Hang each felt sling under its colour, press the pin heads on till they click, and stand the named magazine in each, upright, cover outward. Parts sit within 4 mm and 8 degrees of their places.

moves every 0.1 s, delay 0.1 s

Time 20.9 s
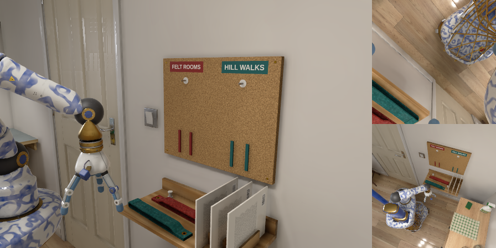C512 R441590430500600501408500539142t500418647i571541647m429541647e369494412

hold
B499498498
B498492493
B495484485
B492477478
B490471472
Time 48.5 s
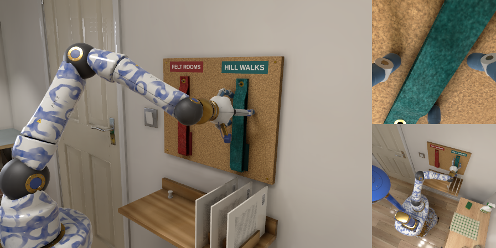C512 R546534478564510577423498564088t500448647i545526647m455526647e433495446

hold
R499500501m498501500
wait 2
Rm500501500
R498500499m501500500
R494500496
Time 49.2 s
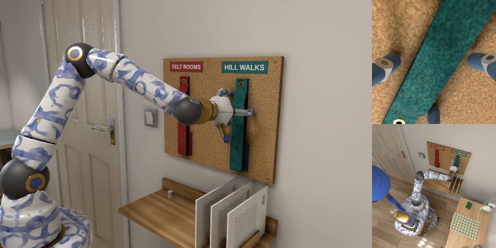C512 R546534479564510577423498564090t500448647i545526647m452527646e432494446

R490500490m502499500
R487500485
R488500487
R493500494
hold
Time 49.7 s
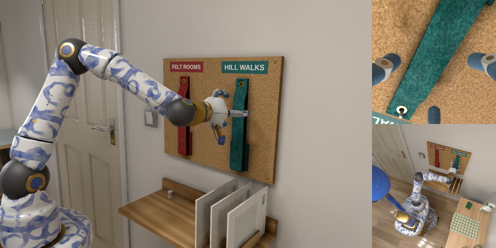C512 R540534473564510576423498564089t500448647i545526647m454527646e429491442

hold
hold
R500512500
R501525500
R502532500
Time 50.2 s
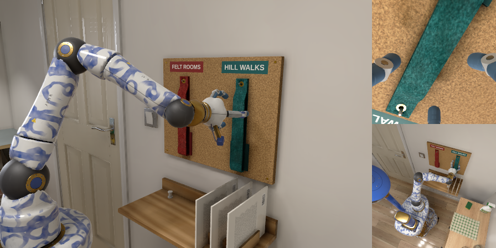C512 R540535473564510577423498564089t500448647i545526647m454527646e430492442

R502532500
R502528501
R503523503
R505513507
R506505509
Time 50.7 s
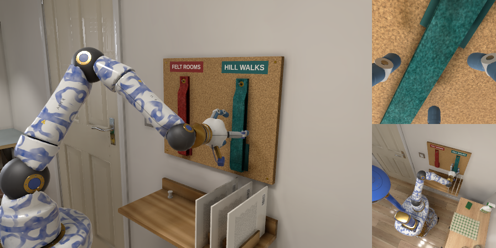C512 R542551474564510576423498564089t500448647i545526647m454527647e439499449

R504501508
R500500505
R497499503
R496499503
R496500503
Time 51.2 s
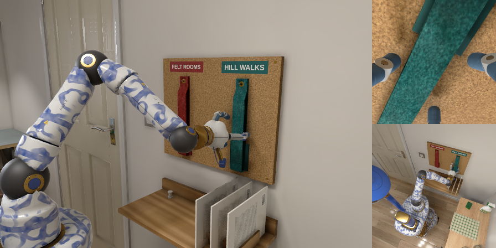C512 R543552477564510576423498564089t500448647i545526647m454527647e439499450

R497500502
R498500501
hold
hold
hold
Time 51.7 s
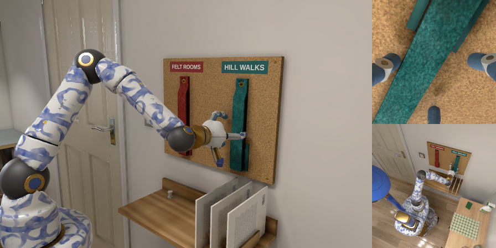C512 R541552478564511576423498564089t500448647i545526647m454527647e437498450

R500499497
R500500493
R496500489e500500499
R493500488
R494499493
R498499497
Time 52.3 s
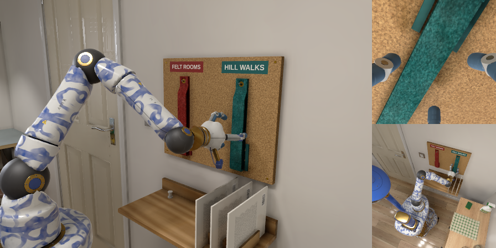C512 R540552475564511576423498564089t500448647i545526647m454527647e437498449

hold
R500500500
R499500499t500502500i498499500m502498500
R493503494500501502500t500508500i493496500m507496500
R487506490500502504500t500511500i490494500m510494500
R485513494501504507500t500512500i490494500m511494500
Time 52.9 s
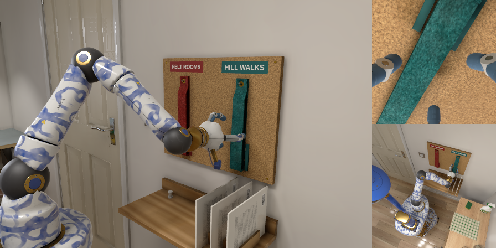C512 R537553472564512576424496565080t500453647i542524647m458524647e435496447

R487520502501507511500t500512500i489494500m510494500
R488527511500508515500t500513500i489494500m510494500
R488530517499509517500t500512500i489494500m510494500
R487531520498510517500t500506500i495497500m509495500
R486531521498510517500t500504500i495497500m504498500
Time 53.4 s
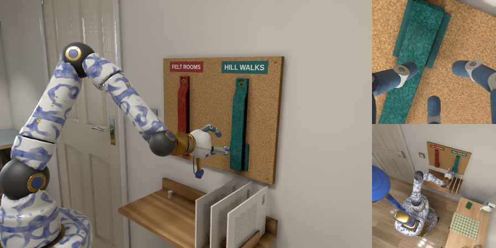C512 R531566476569527567437479575043t500472647i526515647m473515647e428493448

R484530520498510517500t500503499i497498499m502499499
R483530520498510518500t500508497i490495496m507496497e486499508
R482529520498510517500t500500499i499500500m502499500
R481527520498510517500t500498501i501501501m500500501
R478527520498510517500
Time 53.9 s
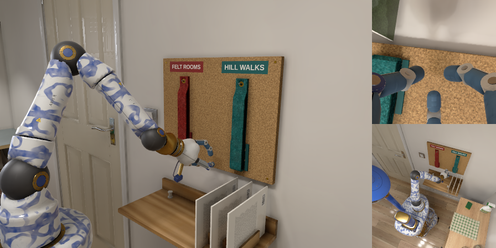C512 R523581485569549554457467584028t500478645i519511645m480512645e422493451

R475526520498510517500
R471525522497510517500
R469524522497510518500
R468523521497510518500
R469522521496509517500
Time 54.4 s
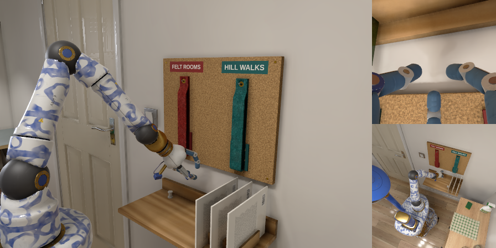C512 R506597497557573538489461591034t500475647i522513647m478513646e420492451

R470519521496509516500
R473516520497510516500
R476514520497511517500
R479513522497511517500
R481512524498511517500
